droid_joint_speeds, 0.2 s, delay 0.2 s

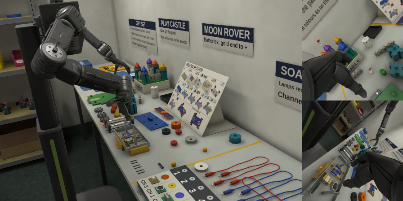R joints -60 57 21 116 103 -53 -110, 217 -331 958, 20 8 -98, -2 100 8, 29, tips 12 11 106, 13 70 107, 5 37 74, -8 34 56, -17 33 50. L joints 78 79 -126 111 13 -24 77, 410 357 962, 0 0 -100, -98 18 0, 81, tips 13 10 103, 18 -89 104, 3 -90 105, -11 -90 102, -24 -88 86. Torso joints 919. Base. Camera -78 -1470 1451, 33 88 -35, 92 -38 -9

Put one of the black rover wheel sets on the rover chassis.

[0.00, 0.00, 0.00, 0.00, 0.00, 0.00, 0.00, 0.00, 0.000, 0.000, 0.000, 0.011, -0.002, 0.003, 0.005, 0.020, -0.001, 0.000, 0.000, 0.000, 0.000, 0.000, 0.000, 0.00, 0.00, 0.00, 0.00, 0.00, 0.00, 0.00, 0.00, 0.000, 0.000, 0.000, 0.000, 0.000, 0.000, 0.000, 0.000, 0.000, 0.000, 0.000, 0.000, 0.000, 0.000, 0.000, 0.000, 0.000, 0.000, 0.00]
